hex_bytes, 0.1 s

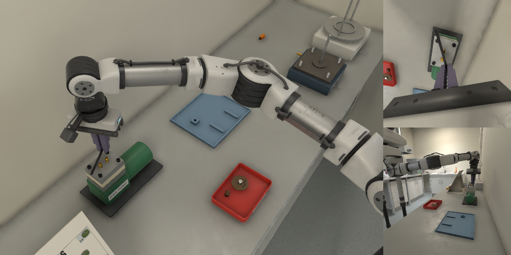R -200 697 546, 1 100 0, -98 1 19, 4. Base. Camera 866, 2 75 66, 100 -3 0

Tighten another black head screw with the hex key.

7FD80A7FD806800963FFE800800800
